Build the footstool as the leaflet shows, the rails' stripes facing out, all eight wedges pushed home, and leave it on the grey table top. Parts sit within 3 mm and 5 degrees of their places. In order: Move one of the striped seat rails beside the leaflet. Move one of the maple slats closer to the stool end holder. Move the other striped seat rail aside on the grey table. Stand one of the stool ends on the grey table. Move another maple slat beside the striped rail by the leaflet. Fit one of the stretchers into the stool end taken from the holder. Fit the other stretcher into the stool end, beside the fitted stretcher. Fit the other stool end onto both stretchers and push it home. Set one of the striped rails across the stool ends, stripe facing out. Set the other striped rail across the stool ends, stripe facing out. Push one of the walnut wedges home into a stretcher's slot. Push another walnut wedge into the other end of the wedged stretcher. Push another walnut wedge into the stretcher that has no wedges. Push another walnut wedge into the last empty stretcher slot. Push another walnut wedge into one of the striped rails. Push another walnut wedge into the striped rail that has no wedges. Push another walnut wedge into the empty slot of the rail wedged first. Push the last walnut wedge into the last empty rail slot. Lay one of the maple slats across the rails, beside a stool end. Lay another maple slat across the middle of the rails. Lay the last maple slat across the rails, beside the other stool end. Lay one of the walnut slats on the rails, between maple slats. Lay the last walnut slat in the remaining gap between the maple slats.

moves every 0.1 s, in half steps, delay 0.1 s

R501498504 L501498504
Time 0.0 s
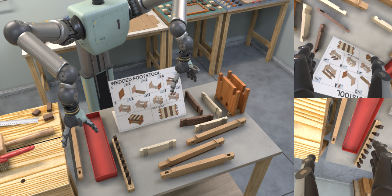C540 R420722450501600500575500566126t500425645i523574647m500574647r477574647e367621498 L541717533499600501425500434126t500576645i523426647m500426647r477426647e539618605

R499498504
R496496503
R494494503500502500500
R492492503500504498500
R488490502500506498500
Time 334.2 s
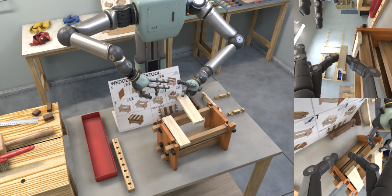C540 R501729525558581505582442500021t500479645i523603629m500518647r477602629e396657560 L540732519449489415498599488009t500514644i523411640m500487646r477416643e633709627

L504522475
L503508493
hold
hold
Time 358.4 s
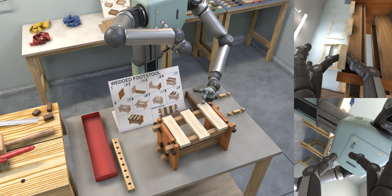C540 R525682589476527593443418510025t500478645i523602629m500520646r477602629e460642523 L568743519457484411496599484009t500514644i523423645m500487646r477418644e623720648

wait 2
L501498504t500485494m500526487
Lt500499500m500501500
L499498504t500501500m500499500
hold
L498498502t500500499
L499498504t500501499i500498499m500500499r500499499
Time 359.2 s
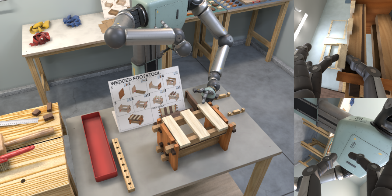C540 R525682589476527593443418510025t500478645i523602629m500520646r477602629e460642523 L568743520457484411496599484014t500516645i523423645m500485647r477418644e623721648

L494498513t500504499i500497499m500496499r500497499
L490498524t500504499
L488496528t500503500i500497499r500497499
L490492528i500488494r500491494
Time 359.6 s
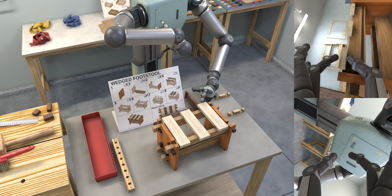C540 R525682589476527593443418510025t500478645i523602629m500520646r477602629e460642523 L567743523457483411496599484021t500520644i523420644m500481646r477415642e624721651

L493482517t500501501i500484490
L497472507i500486491r500486489
L501476496i500489491r500490492e509488491
L504492489i500492494
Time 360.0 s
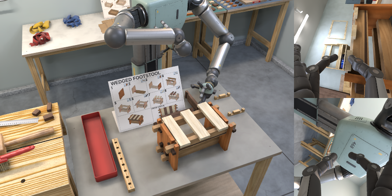C540 R525682589476527593443418510025t500478645i523602629m500520646r477602629e460642523 L566739525457483411496599484022t500521645i523405635m500481646r477405636e626720653

L504498487r500493494
L504498489r500496496
L503498495r500496496
hold
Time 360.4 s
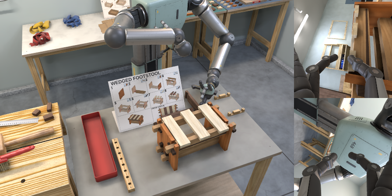C540 R525682590476528593443418510025t500478645i523602629m500520646r477602629e460642524 L567739523457484411496599484021t500520644i523398630m500481646r477401632e626719651

Lt500501501
R500500502
L502496500
L498496511t500502501
L490496524
L484498537
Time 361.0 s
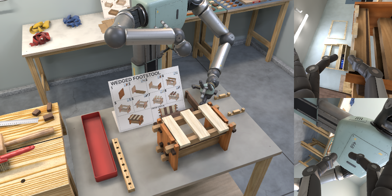C540 R525682589476527593443418509025t500478645i523602629m500520646r477602629e460642523 L567739524457484411496599484022t500521645i523398630m500481646r477401633e626719652

L482498541t500500499i500500499
L488498528
Li500499499
L500498502
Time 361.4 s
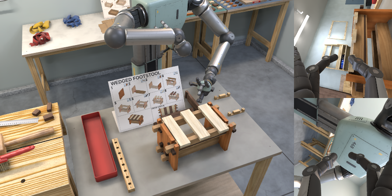C540 R525682590476528593443418510025t500478645i523602629m500520646r477602629e460642523 L564739530457483411496599484022t500521645i523401632m500481646r477401632e627720656

Li500497498
R502502502498500502500t500499500m500501500 L503496504i500496497
R519514493493504505500 L511482519i500498498
R540528482483510511500m500501500 L524464537
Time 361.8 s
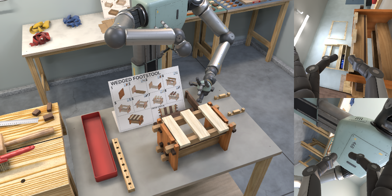C540 R526682589476528593444418510025t500478645i523602629m500520646r477602629e461641523 L564739530457483411496599484022t500521644i523398630m500481646r477401633e627719656

R558546473474518516500 L538446551i500499499e546460545
R568560471469524521500 L546436560e549450555
R567568475464534526500 L549432565e546444564
R560572482460542531500 L549426567
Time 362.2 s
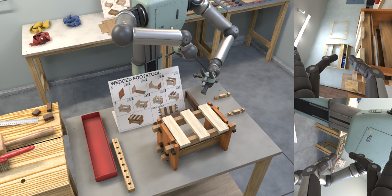C540 R537692583483540590456415530026t500477645i523602629m500521646r477602629e470639523 L572729540457484411496599484022t500521644i523399631m500481646r477401633e636712666

R547570489461546533500 L547426567
R540568494463546532500 L547426567
R534566497465548532500e508514497 L547426567
R528564500465550532500e512512500 L547428566
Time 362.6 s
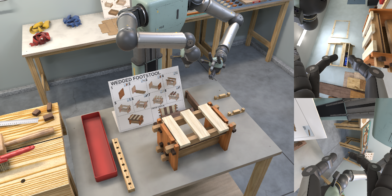C540 R549708579498562579492421561027t500477645i523603629m500521646r477602629e473645522 L583713554457484411496599484022t500521644i523399630m500481646r477401633e645698683

R524560500465548532500e522512499 L544436560
R520560501465548532500e533506501 L539444553
R518562501464548530500 L531454542
R516562501462548528500 L521464533
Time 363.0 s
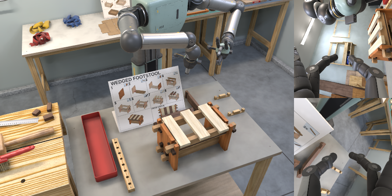C540 R556723578505580560535443574027t500477645i523603629m500521646r477602629e478647522 L593699567457484411496599484022t500521644i523399630m500481646r477401633e647683699

R514564500462548528500 L511478519
R512566500462548526500
R512574498457548525500
R512576498457546521500
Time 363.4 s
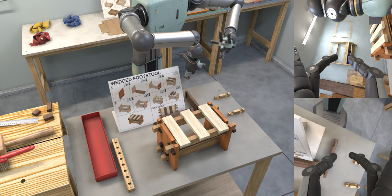C540 R560738578503594534571474566027t500477645i523603629m500521646r477602629e492649525 L597694571457483411495599484022t500521644i523399630m500481646r477401632e647678704

R510578496458542517500e600512543
R506580497462536514500e599502551 L496498503500500498500
R501570496471526507500e574510543
R497556496482516503500e543522526
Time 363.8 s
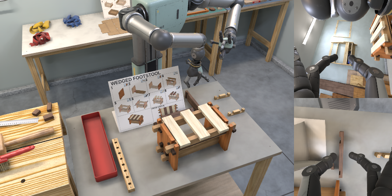C540 R562755576494600505590503543027t500477645i523603629m500521646r477602629e514651533 L597694571457483411496599484022t500521644i523399630m500481646r477401633e647678704

R495530497
R496508499
R496500501500500498500
hold
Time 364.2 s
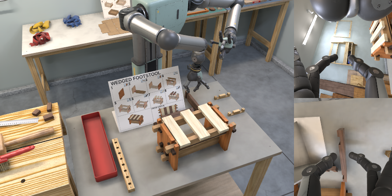C540 R562763575493600498593508536027t500477645i523603629m500521646r477602629e519654537 L597694571457484411496599484022t500521644i523399630m500481646r477401633e647678704

hold
hold
hold
R496498499 L496498499
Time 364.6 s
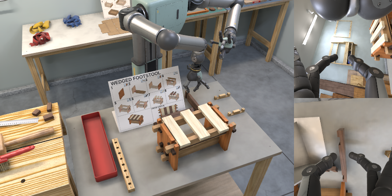C540 R562763576493600497593507536027t500477645i523603629m500521646r477602629e519655537 L597694571457483411496599484022t500521644i523399630m500481646r477401633e647678704

L494498499
R496498499
hold
hold
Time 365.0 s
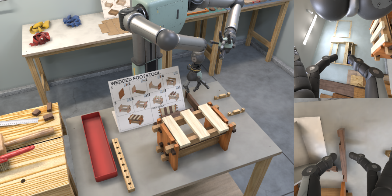C540 R562763575493600497593507536027t500477645i523603629m500521646r477602629e519654536 L597694571457484411496599484022t500521644i523399630m500481646r477401633e647678704

hold
R494516503502500500500t500503499m500498499
R490534504502500498500t500506498i500497503m500493498r500497503
R490542502t500502500i500500501m500499500r500500501
R492542501t500504499i500498502m500495499r500498502
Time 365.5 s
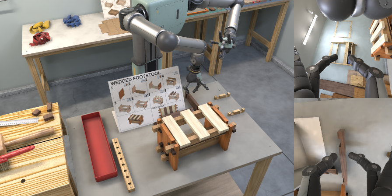C540 R562767576494600498593506536022t500479645i523602629m500519646r477602629e519657536 L597694571457484411496599484022t500521644i523399630m500481646r477401633e647678704

R494532501t500498500i500501499m500503501r500501499
R498518500t500500501m500501501
R498508500t500503501m500498501
R496504501
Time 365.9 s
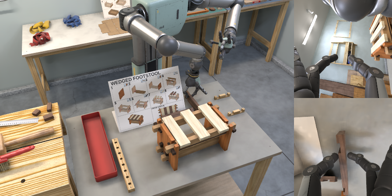C540 R561774576494600498593506536021t500480645i523601631m500519646r477600632e519663536 L597694571457484411496599484022t500521644i523399630m500481646r477401633e647678704

R496502501t500505500m500495500
Rt500505500m500495500
Rt500501500m500498500
Rt500511495i500500499m500483492r500501499
